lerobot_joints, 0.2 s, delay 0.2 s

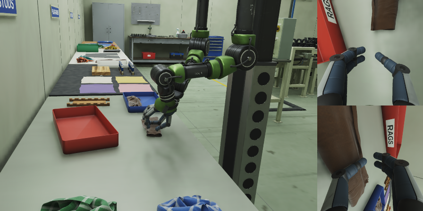R joints -54 -8 78 -16 -63 69, 400 -1 862, 82 -13 -56, 55 -9 83, 15, tips 0 -16 145, 12 16 146, -12 16 147. L joints 6 -9 93 7 -104 -25, 409 192 902, 33 -34 -88, -90 17 -41, 22, tips 0 20 146, 12 -19 146, -12 -19 146. Torso joints 830. Base. Camera 637 1257 1316, -22 -93 -29, -98 21 4
{"right_j1.pos": -54.1, "right_j2.pos": -7.6, "right_j3.pos": 78.0, "right_j4.pos": -16.1, "right_j5.pos": -63.5, "right_j6.pos": 69.5, "right_grip.pos": 12, "right_thumb_x.pos": 0.0, "right_thumb_y.pos": -16.2, "right_thumb_z.pos": 144.8, "right_index_x.pos": 11.5, "right_index_y.pos": 16.1, "right_index_z.pos": 146.2, "right_middle_x.pos": -11.5, "right_middle_y.pos": 16.3, "right_middle_z.pos": 146.7, "left_j1.pos": 6.4, "left_j2.pos": -8.6, "left_j3.pos": 93.3, "left_j4.pos": 7.1, "left_j5.pos": -104.4, "left_j6.pos": -24.9, "left_grip.pos": 18, "left_thumb_x.pos": 0.0, "left_thumb_y.pos": 20.3, "left_thumb_z.pos": 145.7, "left_index_x.pos": 11.5, "left_index_y.pos": -19.1, "left_index_z.pos": 146.3, "left_middle_x.pos": -11.5, "left_middle_y.pos": -19.0, "left_middle_z.pos": 146.1, "t1.pos": 830.3, "forward.pos": 0.0, "left.pos": 0.0, "turn_left.pos": 0.0}

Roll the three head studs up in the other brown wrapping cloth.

{"right_j1.pos": -55.9, "right_j2.pos": -8.1, "right_j3.pos": 78.1, "right_j4.pos": -16.9, "right_j5.pos": -63.4, "right_j6.pos": 71.8, "right_grip.pos": 15, "right_thumb_x.pos": 0.0, "right_thumb_y.pos": -19.9, "right_thumb_z.pos": 145.4, "right_index_x.pos": 11.5, "right_index_y.pos": 16.4, "right_index_z.pos": 146.3, "right_middle_x.pos": -11.5, "right_middle_y.pos": 16.3, "right_middle_z.pos": 146.0, "left_j1.pos": 6.4, "left_j2.pos": -8.6, "left_j3.pos": 93.3, "left_j4.pos": 7.1, "left_j5.pos": -104.4, "left_j6.pos": -24.9, "left_grip.pos": 17, "left_thumb_x.pos": 0.0, "left_thumb_y.pos": 20.1, "left_thumb_z.pos": 145.7, "left_index_x.pos": 11.5, "left_index_y.pos": -18.7, "left_index_z.pos": 146.2, "left_middle_x.pos": -11.5, "left_middle_y.pos": -18.7, "left_middle_z.pos": 146.0, "t1.pos": 830.0, "forward.pos": 0.1, "left.pos": 0.0, "turn_left.pos": 0.0}
